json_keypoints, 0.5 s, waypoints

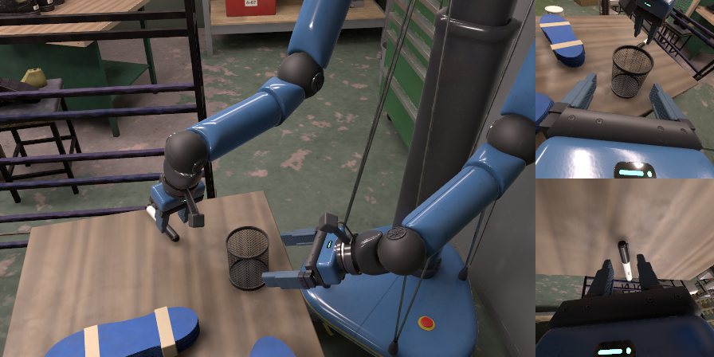R 571 -314 55, 0 -35 -94, 98 -18 7, 42. L 534 -53 87, 31 -86 -41, -94 -34 0, 94. Camera 986 296 728, -60 -50 -62, -63 77 -1
{"right": {"points": [570.2, -272.0, 167.7, 540.2, -308.4, 53.0, 601.2, -319.7, 57.6]}, "left": {"points": [496.3, 49.7, 135.6, 479.9, -72.6, 86.5, 587.1, -33.8, 86.6]}}

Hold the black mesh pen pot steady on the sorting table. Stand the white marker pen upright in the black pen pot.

{"right": {"points": [580.7, -278.7, 129.6, 542.5, -312.8, 16.7, 603.5, -325.4, 17.0]}, "left": {"points": [511.0, -24.0, 100.0, 494.4, -146.3, 50.9, 601.7, -107.7, 51.1]}}
